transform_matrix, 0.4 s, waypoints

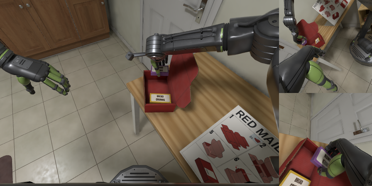R 579 -91 948, -4 -26 -97, 100 -3 -3, 50, tips 15 14 125, 21 80 126, 4 78 126, -13 78 121, -28 76 109. L 380 323 1034, -1 -2 -100, 1 100 -2, 96, tips 16 13 123, 21 -106 124, 4 -106 126, -13 -107 122, -27 -101 104. Base. Head 0 54. Camera 97 3 1419, 58 0 -81, 0 -100 0
right matrix: 0.023 0.999 -0.037 0.579 0.965 -0.031 -0.259 -0.091 -0.260 -0.030 -0.965 0.948; gripper: 0.050; thumb: 0.015 0.014 0.125; index: 0.021 0.080 0.126; middle: 0.004 0.078 0.126; ring: -0.013 0.078 0.121; little: -0.028 0.076 0.109
left matrix: -1.000 0.007 -0.012 0.380 0.007 1.000 -0.016 0.323 0.012 -0.017 -1.000 1.034; gripper: 0.096; thumb: 0.016 0.013 0.123; index: 0.021 -0.106 0.124; middle: 0.004 -0.106 0.126; ring: -0.013 -0.107 0.122; little: -0.027 -0.101 0.104
base: 0.000 0.000 0.000
head: 0.000 0.944

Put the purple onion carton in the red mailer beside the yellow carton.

right matrix: -0.011 1.000 0.007 0.578 0.965 0.012 -0.261 -0.091 -0.261 0.004 -0.965 0.876; gripper: 0.035; thumb: 0.014 0.026 0.123; index: 0.021 0.078 0.126; middle: 0.004 0.071 0.125; ring: -0.013 0.076 0.122
left matrix: -1.000 0.007 -0.012 0.380 0.007 1.000 -0.016 0.323 0.012 -0.016 -1.000 1.034; thumb: 0.015 0.012 0.124; index: 0.021 -0.105 0.124; middle: 0.004 -0.107 0.126; ring: -0.013 -0.107 0.121; little: -0.028 -0.105 0.102
